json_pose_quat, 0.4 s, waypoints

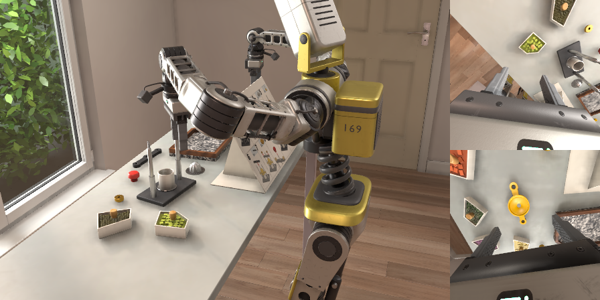R 418 -573 1060, 0 0 -100, -15 99 0, 106. L 339 279 1161, 0 0 -100, 65 -76 0, 66. Base. Camera -210 1304 1633, 35 -85 -40, -93 -37 -3
{"right": {"position": [0.418, -0.573, 1.060], "rotation": [0.001, -0.077, 0.997, 0.001], "gripper": 0.106}, "left": {"position": [0.339, 0.279, 1.161], "rotation": [0.002, 0.939, 0.345, -0.001], "gripper": 0.066}, "base": [0.000, 0.000, 0.000]}

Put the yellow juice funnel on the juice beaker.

{"right": {"position": [0.422, -0.599, 0.929], "rotation": [0.004, -0.076, 0.997, -0.004]}, "left": {"position": [0.339, 0.279, 1.162], "rotation": [0.003, 0.939, 0.345, -0.001]}}
